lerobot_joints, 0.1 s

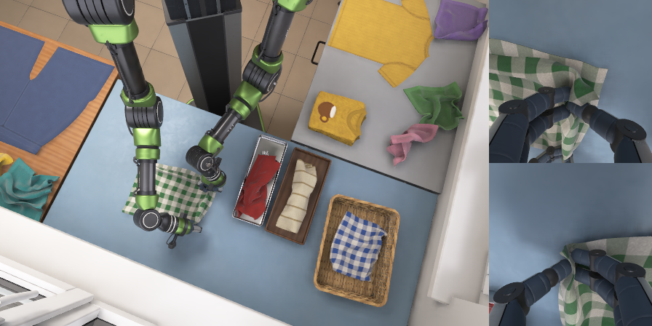R joints 13 13 64 56 -72 94, 558 -209 22, 3 26 -97, -51 -83 -23, 0, tips 0 -7 142, 12 9 145, -12 9 145. L joints -49 10 75 -31 -82 -64, 428 -123 34, 10 -30 -95, 54 82 -20, 0, tips 0 6 142, 12 -6 144, -12 -6 144. Torso joints 720. Base. Camera 644 -36 1268, -22 6 -97, 22 98 1
{"right_j1.pos": 13.3, "right_j2.pos": 12.8, "right_j3.pos": 64.4, "right_j4.pos": 55.8, "right_j5.pos": -72.4, "right_j6.pos": 94.2, "right_grip.pos": 0, "right_thumb_x.pos": 0.0, "right_thumb_y.pos": -6.5, "right_thumb_z.pos": 142.0, "right_index_x.pos": 11.5, "right_index_y.pos": 9.4, "right_index_z.pos": 145.3, "right_middle_x.pos": -11.5, "right_middle_y.pos": 8.6, "right_middle_z.pos": 144.8, "left_j1.pos": -49.5, "left_j2.pos": 9.9, "left_j3.pos": 75.0, "left_j4.pos": -31.2, "left_j5.pos": -82.5, "left_j6.pos": -63.7, "left_grip.pos": 0, "left_thumb_x.pos": 0.0, "left_thumb_y.pos": 5.8, "left_thumb_z.pos": 142.2, "left_index_x.pos": 11.5, "left_index_y.pos": -6.1, "left_index_z.pos": 144.4, "left_middle_x.pos": -11.5, "left_middle_y.pos": -6.3, "left_middle_z.pos": 144.4, "t1.pos": 719.6, "forward.pos": 0.0, "left.pos": 0.0, "turn_left.pos": 0.0}

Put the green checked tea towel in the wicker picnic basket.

{"right_j1.pos": 16.8, "right_j2.pos": 14.7, "right_j3.pos": 58.8, "right_j4.pos": 64.7, "right_j5.pos": -76.0, "right_j6.pos": 88.1, "right_grip.pos": 0, "right_thumb_x.pos": 0.0, "right_thumb_y.pos": 6.3, "right_thumb_z.pos": 135.6, "right_index_x.pos": 11.5, "right_index_y.pos": -2.7, "right_index_z.pos": 139.5, "right_middle_x.pos": -11.5, "right_middle_y.pos": -3.2, "right_middle_z.pos": 139.6, "left_j1.pos": -49.6, "left_j2.pos": 13.4, "left_j3.pos": 70.4, "left_j4.pos": -32.5, "left_j5.pos": -86.0, "left_j6.pos": -66.7, "left_grip.pos": 0, "left_thumb_x.pos": 0.0, "left_thumb_y.pos": -8.0, "left_thumb_z.pos": 135.0, "left_index_x.pos": 11.5, "left_index_y.pos": 4.3, "left_index_z.pos": 139.9, "left_middle_x.pos": -11.5, "left_middle_y.pos": 4.2, "left_middle_z.pos": 140.0, "t1.pos": 719.7, "forward.pos": -0.1, "left.pos": 0.0, "turn_left.pos": 0.0}
